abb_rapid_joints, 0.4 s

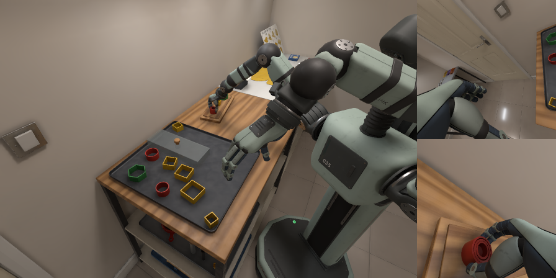R joints 153 33 -56 98 4 -4 18, 302 -694 905, 2 -1 -100, 19 -98 2, 43, tips 12 10 104, 20 66 106, 5 65 106, -8 36 46. L joints 156 -1 55 61 73 -42 -30, 520 40 1224, 0 0 -100, -100 0 0, 81, tips 13 10 103, 18 -89 104, 3 -89 105, -11 -90 102. Torso joints 651. Base. Camera 706 310 1547, -27 -73 -63, -94 35 0
T_ROB_R: MoveAbsJ [152.7,33.4,-56.4,97.8,4.2,-3.9,17.6], vmax, fine, tool0;
T_ROB_R: g_MoveTo 42.6;
T_ROB_R: Set_thumb [12.4,10.2,104.4];
T_ROB_R: Set_index [20.0,65.7,105.5];
T_ROB_R: Set_middle [5.2,65.1,105.6];
T_ROB_R: Set_ring [-8.3,36.0,46.5];
T_ROB_L: MoveAbsJ [155.7,-1.4,54.8,61.4,72.6,-41.9,-29.7], vmax, fine, tool0;
T_ROB_L: g_MoveTo 80.6;
T_ROB_L: Set_thumb [12.6,10.3,103.3];
T_ROB_L: Set_index [17.7,-89.0,104.3];
T_ROB_L: Set_middle [3.3,-89.5,105.3];
T_ROB_L: Set_ring [-10.6,-90.1,102.1];
Set_torso [651.5];
Set_base [0.0,0.0,0.0];

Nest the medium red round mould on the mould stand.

T_ROB_R: MoveAbsJ [156.4,27.3,-57.4,99.2,3.9,-9.1,16.6], vmax, fine, tool0;
T_ROB_R: g_MoveTo 51.1;
T_ROB_R: Set_thumb [12.3,6.4,104.4];
T_ROB_R: Set_index [20.0,72.0,105.6];
T_ROB_R: Set_middle [5.3,71.2,105.6];
T_ROB_R: Set_ring [-8.3,33.8,53.4];
